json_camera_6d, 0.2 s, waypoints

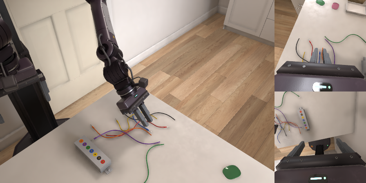R -291 39 598, 1 72 69, -78 43 -44, 110. L 35 105 825, 51 82 27, -59 56 -58, 16. Camera 697, -1 -72 -69
{"right": {"position": [-0.291, 0.039, 0.598], "rotation": [0.620, 0.536, -0.572, -0.784, 0.435, -0.443], "gripper": 0.110}, "left": {"position": [0.035, 0.105, 0.825], "rotation": [0.625, -0.132, -0.769, -0.591, 0.564, -0.577], "gripper": 0.016}}

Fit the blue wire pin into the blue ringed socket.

{"right": {"position": [-0.291, 0.039, 0.597], "rotation": [0.620, 0.535, -0.573, -0.784, 0.436, -0.442], "gripper": 0.110}, "left": {"position": [0.041, 0.111, 0.827], "rotation": [0.626, -0.132, -0.769, -0.591, 0.564, -0.577], "gripper": 0.013}}
